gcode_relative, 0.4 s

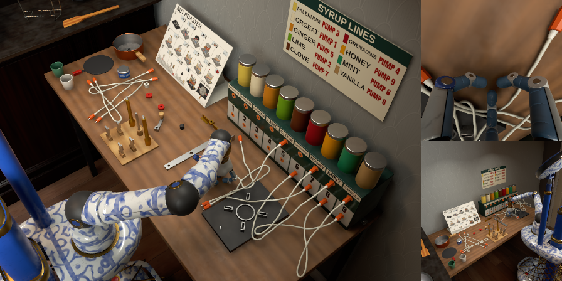R 550 -44 12, 3 4 -100, 99 14 3, 20, tips 0 -18 132, 15 9 132, -15 9 132. Base. Camera -22 -772 1324, 38 53 -76, 81 -59 0

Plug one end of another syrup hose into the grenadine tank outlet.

G91 G1 X2.1 Y8.1 Z7.3 A2.9 B3.3 C-7.9 S20.2
